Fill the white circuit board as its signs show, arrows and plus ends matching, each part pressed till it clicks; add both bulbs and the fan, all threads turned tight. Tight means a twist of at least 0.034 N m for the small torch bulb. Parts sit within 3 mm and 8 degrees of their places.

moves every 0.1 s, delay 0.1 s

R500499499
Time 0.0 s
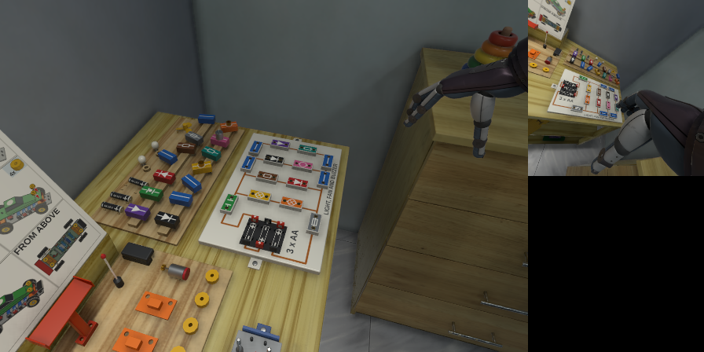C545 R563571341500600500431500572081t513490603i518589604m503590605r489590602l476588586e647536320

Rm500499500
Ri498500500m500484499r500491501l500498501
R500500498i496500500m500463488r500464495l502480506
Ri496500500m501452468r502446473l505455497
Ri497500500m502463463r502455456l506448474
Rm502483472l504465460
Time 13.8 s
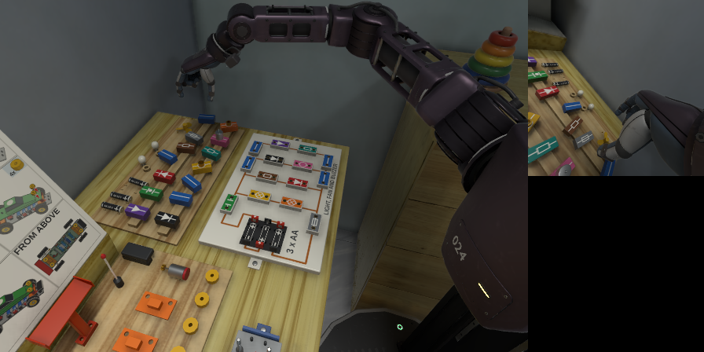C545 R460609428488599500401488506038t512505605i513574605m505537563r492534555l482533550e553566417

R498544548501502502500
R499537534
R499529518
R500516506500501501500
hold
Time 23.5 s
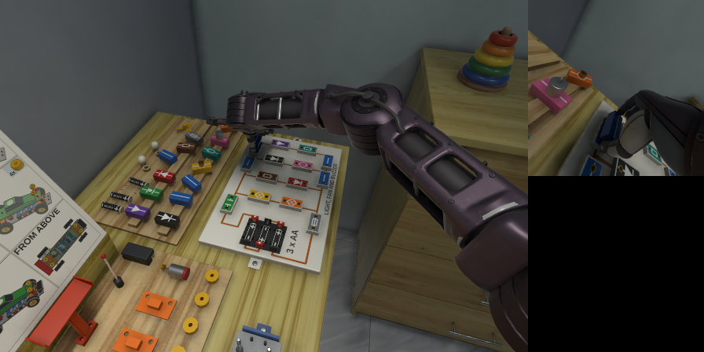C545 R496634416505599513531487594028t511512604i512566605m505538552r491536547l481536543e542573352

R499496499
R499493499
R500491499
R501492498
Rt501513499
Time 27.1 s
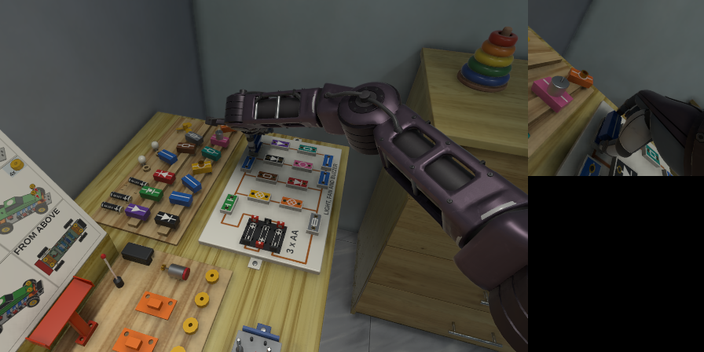C545 R496634416507599512529487595028t513512604i512566605m505538552r491536547l481536543e541573352

hold
hold
R500501500
R500497500
R500494499t500511499
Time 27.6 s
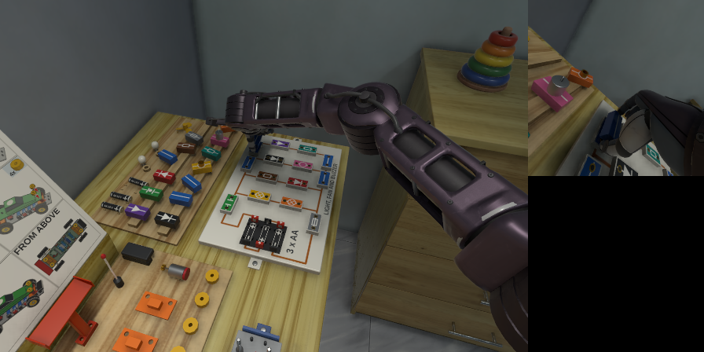C545 R496633416507599512529487595028t513512604i512566605m505538552r491536547l481536543e541572352

R500492499
R500492498
Rt500513498
hold
hold
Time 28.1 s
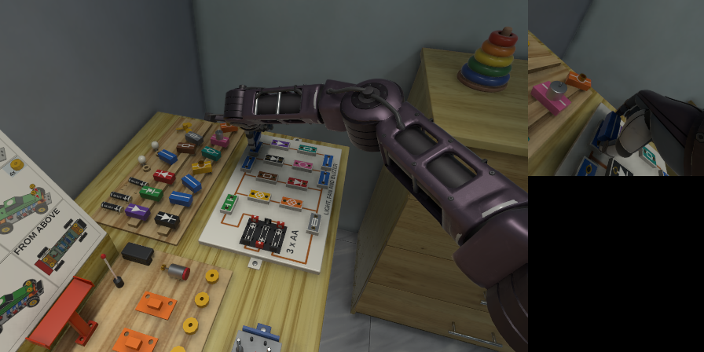C545 R496631416507599512529487595028t512511604i513565605m505538552r491536547l481536543e542571352

R502500498500501500500
R503500497499502500500
R503499498499502500500
hold
hold
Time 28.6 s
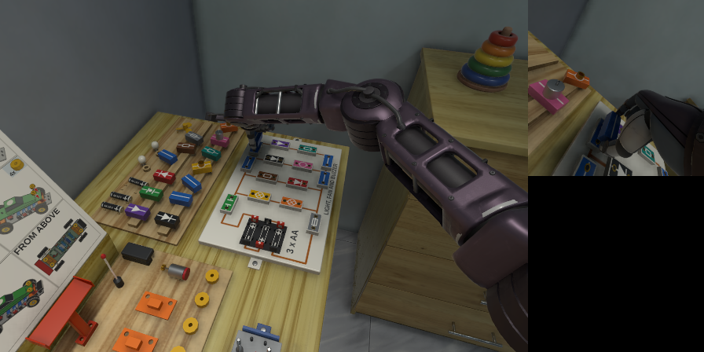C545 R497631415507599510531488594028t512511604i513565605m505538552r491536547l481536543e542571352

hold
R500501498
R500502498500501499500
R500503498
R500504499
R501504499
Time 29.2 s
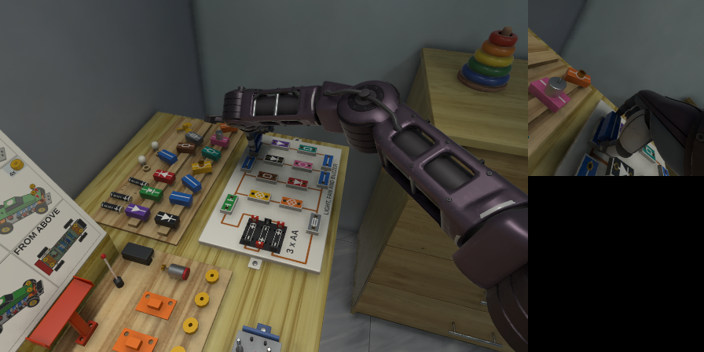C545 R497633415509599510532488594028t512511604i513565605m505538552r491536547l481536543e541572351

R501504499
R501504499
R501503499
hold
hold
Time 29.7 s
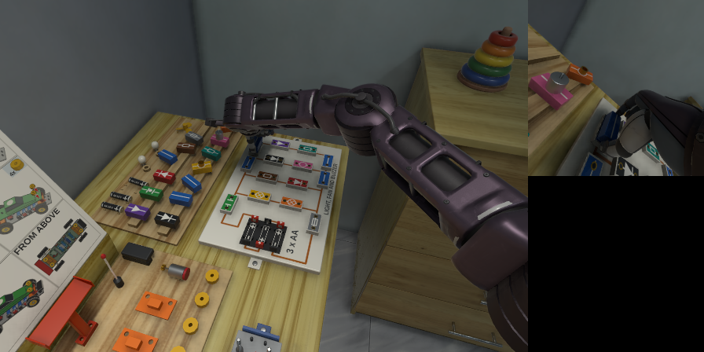C545 R497635415508599510532488594028t512511604i513565605m505538552r491536547l481536543e540573351

hold
Rt500507499i500493499
R500500499t499500500i500499500
Rt500498500i500502500
Rt500496500i500504500
Rt500496500i500505500
hold
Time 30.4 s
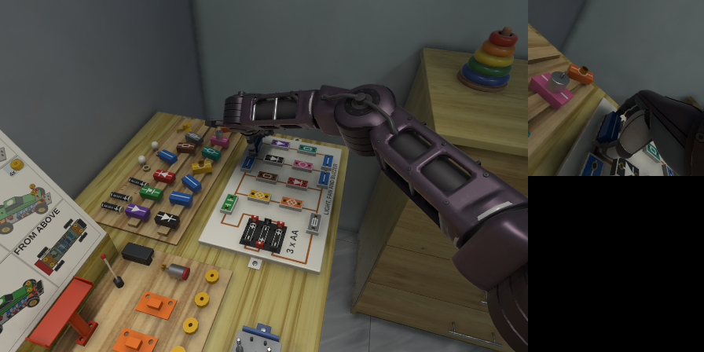C545 R497635415508599510532488594034t512507604i512569605m505538552r491536547l481536543e540573351

Rt500499500m500499504r500499503l501498502
Rm500498506l501497503
Rt501501500m500499507r500498506l500499503
R500499497m500500505r500499503l500499502
R500494497m500500504l500500502
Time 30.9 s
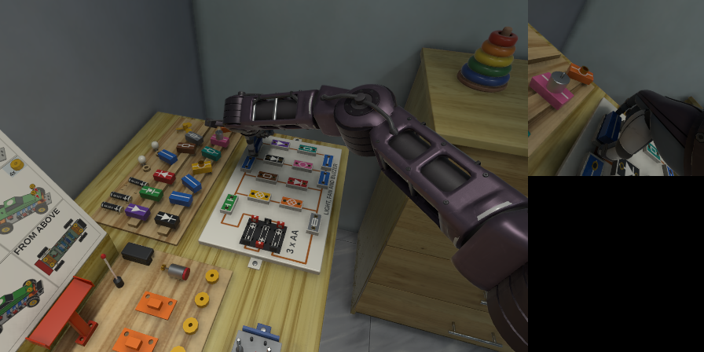C545 R497635415508599510532488594035t512507604i512571605m505536559r491534552l482534546e540573351

R501486498r500500502l500500503
R501482499m500500502
R501484499
R500489499499500501500t500512500i500488500r500500502l501499502
R500494500496499504500r500500502
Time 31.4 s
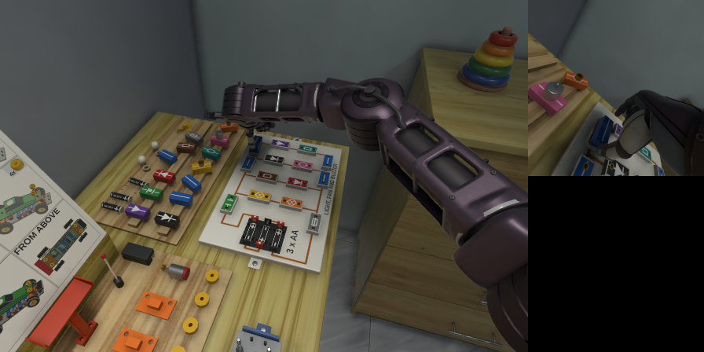C545 R497629415508599510532488594032t513509604i512569605m505536562r491534554l482533549e542571352

R500498501494499505500t500512500i500488500
R500501501493500506500t500504499i501495499
R500503500494500504500t502518496i503481495m500500498r500500498l500501498
R500503499t500502499i500495499m499500500r501500500l500501500
R500505499t501517495i502482494m500500498r500500499l500501499
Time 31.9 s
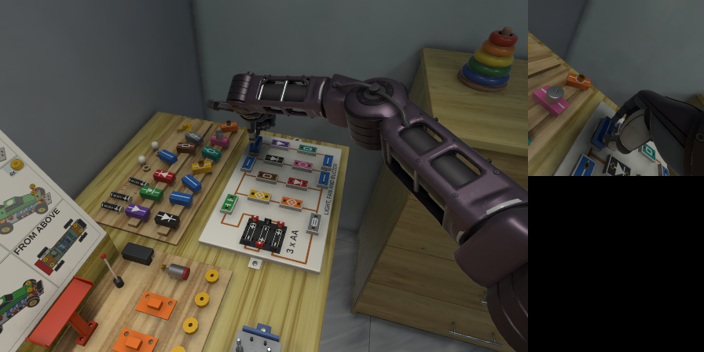C545 R496629415500600500532500595003t514528603i514548603m505537561r492534554l482533549e543571352

R501509498t499493502i498509502m500500501r500500501l500500501
R501510497t499494502
R500509496t499489503
R500513497t499488503i499513503
R500517497t498486503i498513503
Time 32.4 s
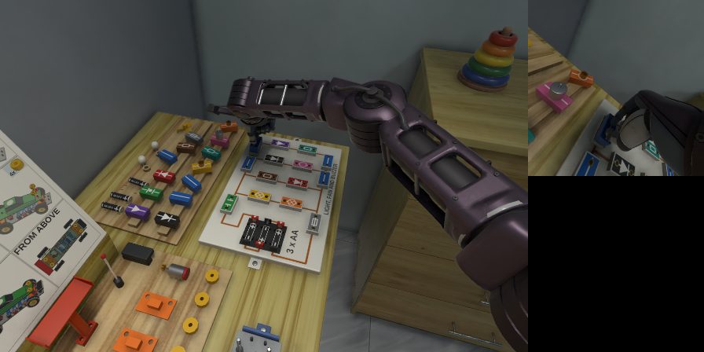C545 R496631414499600501532499595000t513531602i514550603m505537562r492534555l482533550e542572352

R500520497t499484504i498514504
Rt498482504i497515504
Rt498480504i497516504
Rt499479503i497517503
Rt499478503i497518503
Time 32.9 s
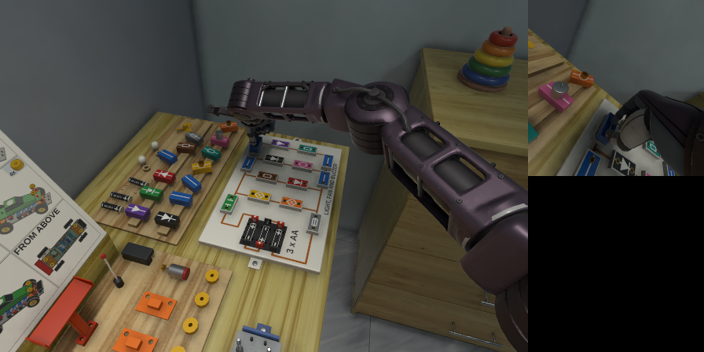C545 R496631413499600502532498595004t512528603i514552604m505537562r492534555l482533550e542572352

R501518501t500476502i497519502
R502512503t500476502i497520502
R502507505t501498500i497521502
R503504505t501511499i497522502
R502499503498499500500t500514499i497523502
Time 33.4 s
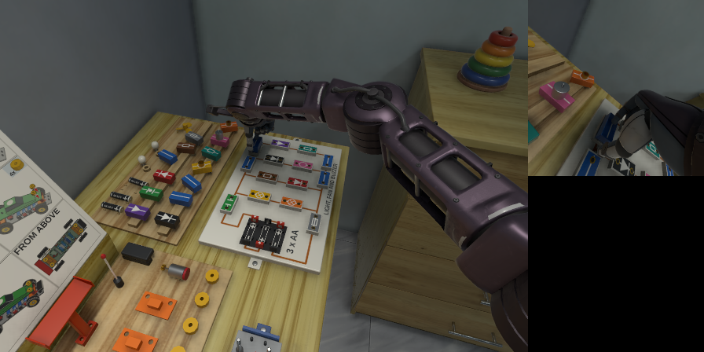C545 R495631414500600501531499595023t513511605i513556605m505537562r492534555l482533550e542572352

R500493499499496500500t500509499i497522501
R491489491499490500500t500491500i500525497
R480487478500481500500t500487500i502504499e510491503
R472491469500475500500i502495500e510491502
R469495466500472500500i502489501
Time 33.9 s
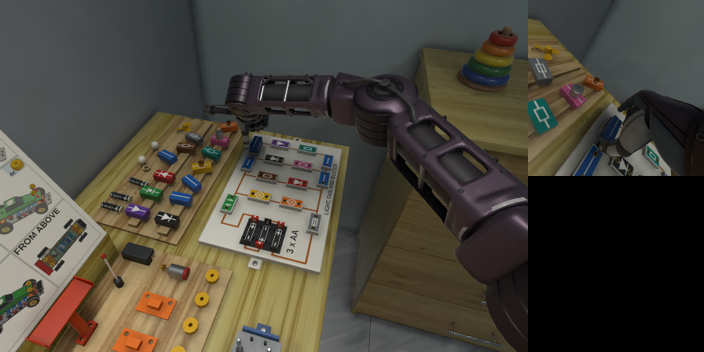C545 R489627408500600500507500600038t512507605i512579605m505537562r492534555l482533550e547569353

R468498467500472500500
R467499467500471500500
R468500467500471500500
R468499467500471500500
R468500468499472500500
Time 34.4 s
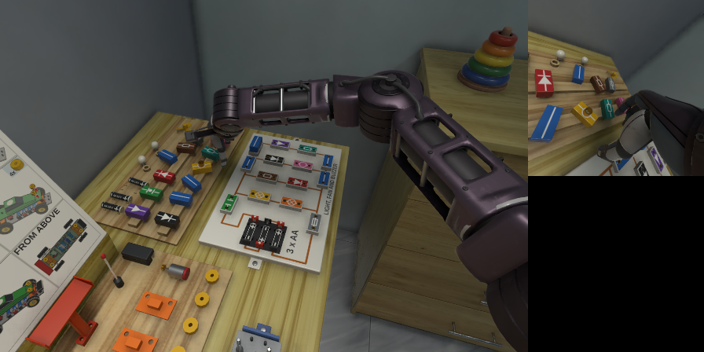C545 R471626391501600501457500590037t512505604i513573606m505537562r492534555l482533550e547568353

R468501468499472500500
R473506472500475501500e487498496
R482511480500482501500e490501497
R491512490500490501500
hold
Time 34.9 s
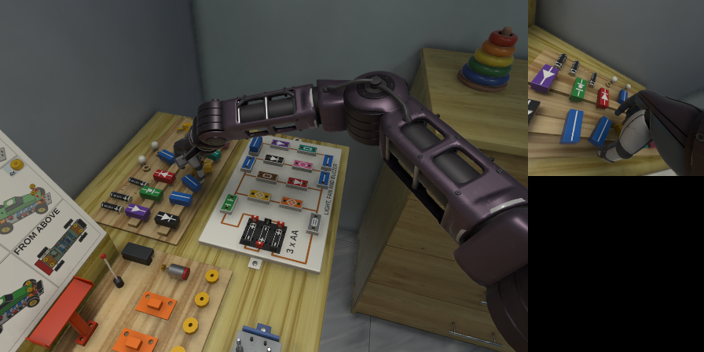C545 R459630380500600501427500569037t512505604i513573606m505537562r492534555l482533550e541569352

hold
R501499499
hold
R501502499
R501507499
R501511499
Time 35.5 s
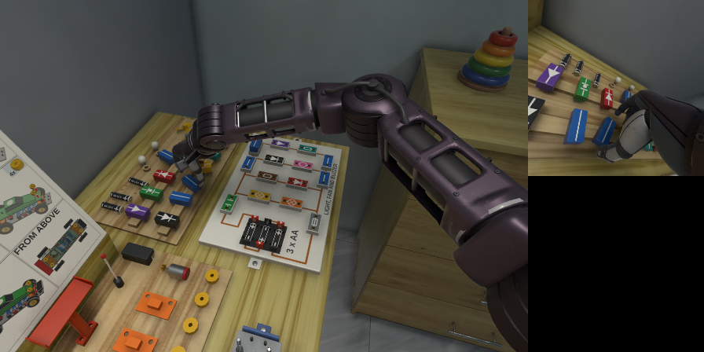C545 R459632380500600500427500568037t512505604i513573606m505537562r492534555l482533550e541569352

R501512499
R501510499t500504500i500497500
R501507499
R500504499t500504500i500497500
R500501499t500504500i499496500
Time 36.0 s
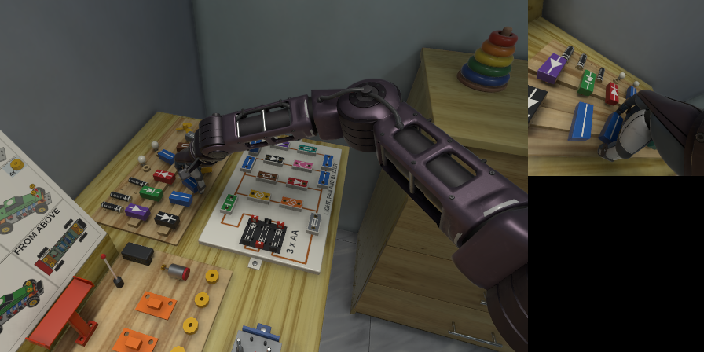C545 R460637380500600500427500568033t512508604i513571606m505537562r492534555l482533550e540571351

Rt500504500
Rt500504500i500496500
Rt500504500i500495500
Rt501502500i501497500
Rt501507499i501493499m500500498r500500499l500500499
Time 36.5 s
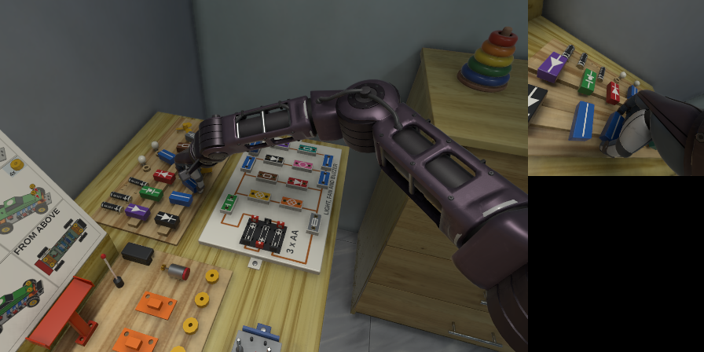C545 R459637380500600500427500568028t512511604i512567606m505537562r492534555l482533550e540571351

Rt501512498i501489498m500500497r500500497l501500498
Ri501489498
Rt500513498i501487498m500500497l501500498
Rm500500497r500500498l500500498
Rr500500498
R501496499m500500497r500500498l500500498
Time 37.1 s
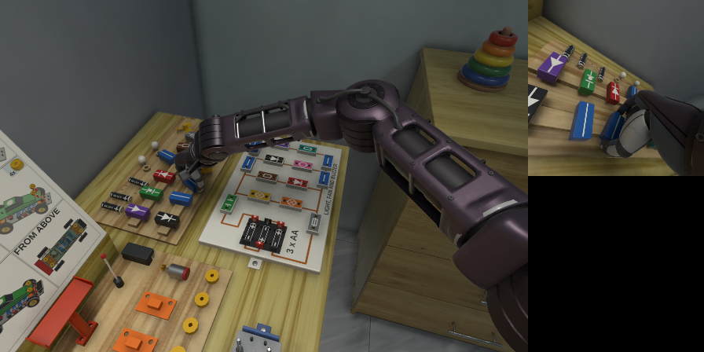C545 R459637380500600500427500568027t512513604i513566605m505537558r492534552l482533547e540571351

R501490499
R501480499m500500498r500500498l500501498
R501471499500501500500m500500498r500500498
R506466506500506500500
R516467516500513499500m500501498r500501499l500501498
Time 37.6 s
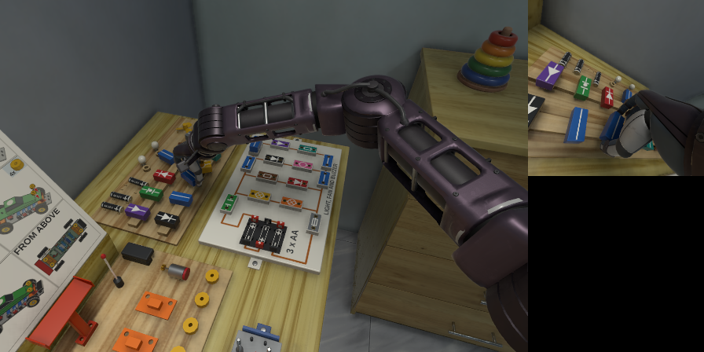C545 R460628380500600500428500569027t512513604i513566605m505537554r492534549l482534544e543568352

R521473521500516500500
R519482518500514500500
R512489511500509500500t501513498r499501499
R505495504
hold
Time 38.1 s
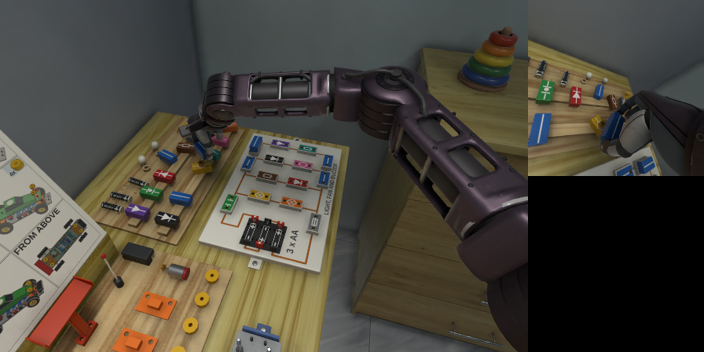C545 R468618388500600500444500583027t512513604i513566605m505538553r492535548l482535543e547567353

hold
B500500499
B500505491
B500515475
B500526457
B500534443
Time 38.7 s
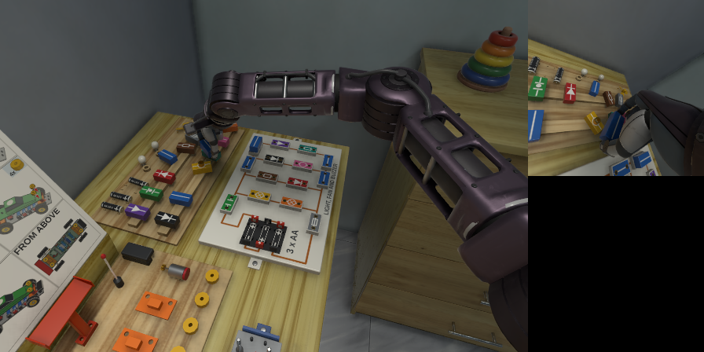C545 R474619390500600500448500585027t512513604i513566605m505538553r491535547l482535543e554567350

B500538435
B501539433
B501538436
B501533444
B500524458
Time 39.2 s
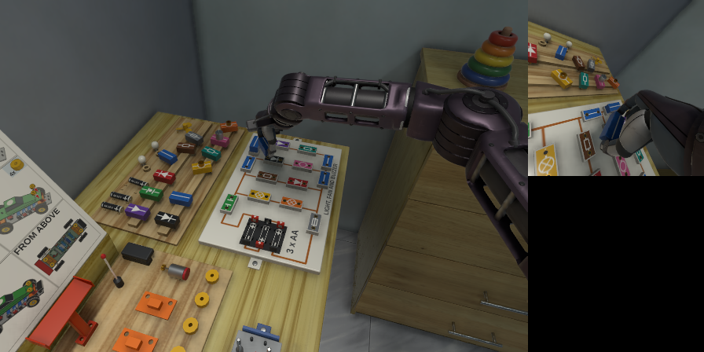C545 R509618390500600500469500595027t512513604i513566605m505538553r491535547l482535543e577567334

B500514476
hold
hold
hold
hold
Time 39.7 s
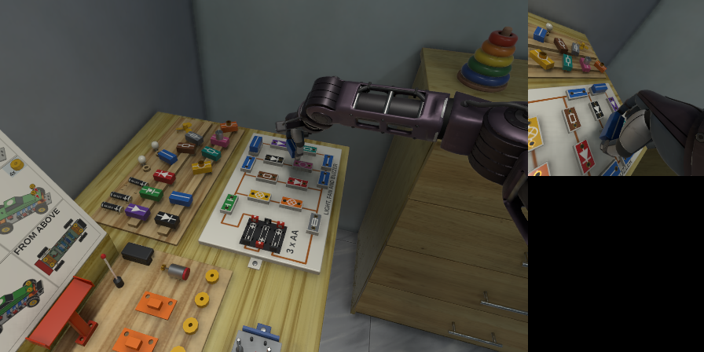C545 R517618390500600500475500597027t512513604i513566605m505538553r491535547l482535543e580567330

hold
hold
Rt502513498r500501499
hold
hold
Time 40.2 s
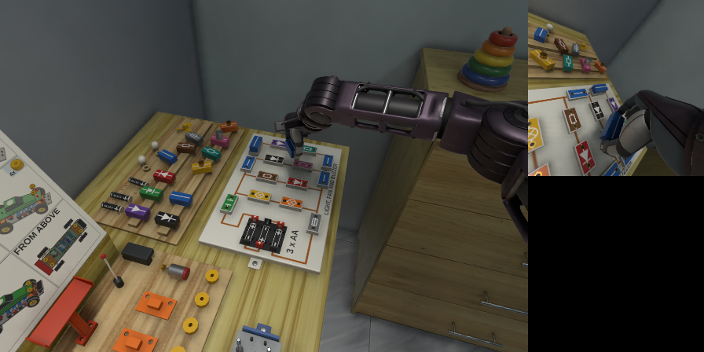C545 R517618390500600500475500597027t513513604i513566605m505538553r491536547l482535543e580567330

R509503503500506500500
R520507509500512500500
R532513515500519500500
R540516519500523500500
R543518520500526499500
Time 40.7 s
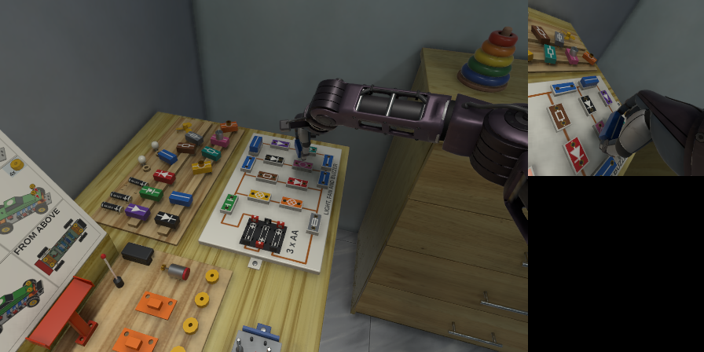C545 R526622394500600500494500600027t513513604i513566605m505538553r491536547l482535543e583569330

R540517519500525499500
R530517514501519499500
R517515507501511499500
R507509502
R502503500500501500500
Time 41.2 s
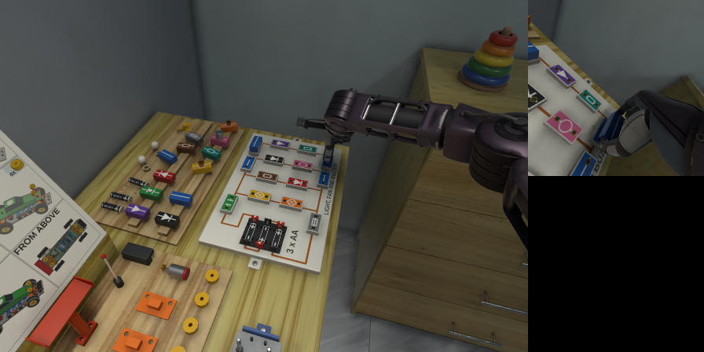C545 R542631402501600500526500596027t513513604i513566605m505538553r491536547l482535543e582572330

R500500499
hold
hold
hold
R500501499
R499503499499500499500t500513498
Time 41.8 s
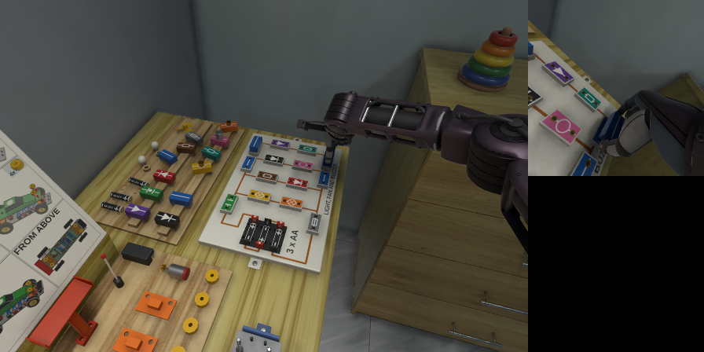C545 R542632402501600500527500596027t513513604i513566605m505538553r491536547l482535543e581572330

R499504499
R500504498
R500504498
R500504499
R500504499
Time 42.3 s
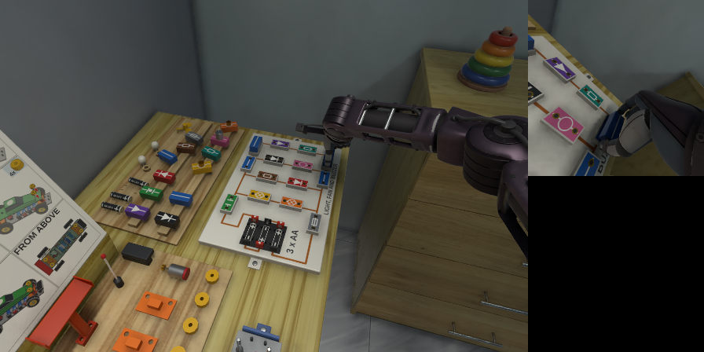C545 R542634402502600499527501596027t513513604i513566605m505538553r491536547l482535543e580573330

R500503499
hold
R500500498
hold
hold
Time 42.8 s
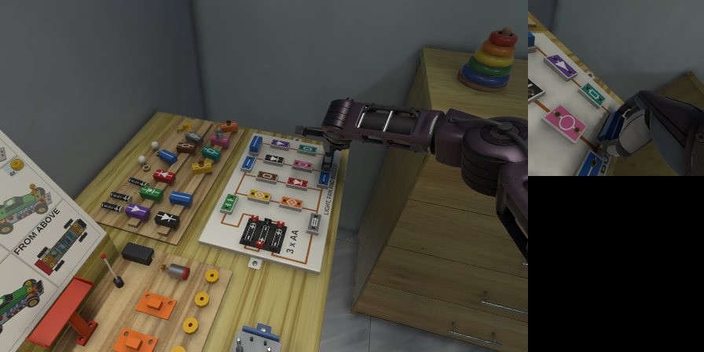C545 R542635402502600499527501596027t513513604i513566605m505538553r491536547l482535543e580573330

R500499499t500509499i501490499
Rt500503500i500497500
Rt500499500i500501500
Rt500497500i500503500
Rt500496500i500504500
hold
Rt500497500m500499502r500500501l500500501
Rm500499506r500497503l501498502
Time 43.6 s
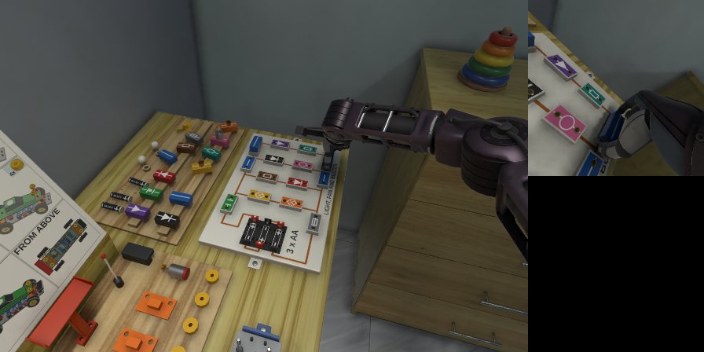C545 R542635402502600499527501596034t513508604i512571605m505537553r491536547l482535543e580573330

R500498499m500498506r500498505l500498504
R500492499m500499506r500499503l500499503
R500485499m500500504r500500502l500500502
R500484498m500501503r500501503l500501503
R500488498t500507500i500494500m500501502r500500504l501500504
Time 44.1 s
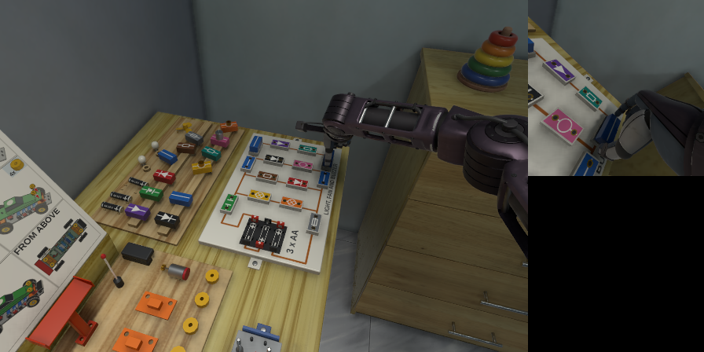C545 R542631402501600499527501596034t513507604i512571605m505536561r491534552l482533547e581572330

R500493499t500513500i500488500r500500504
R501497499501499501500i500488500l501499502
R501500499t500504500i501495500
R501501499501500501500t501518496i502482495m500500498r500500498l500500498
Rt500502500i500497500m500500501r501500500l500500499
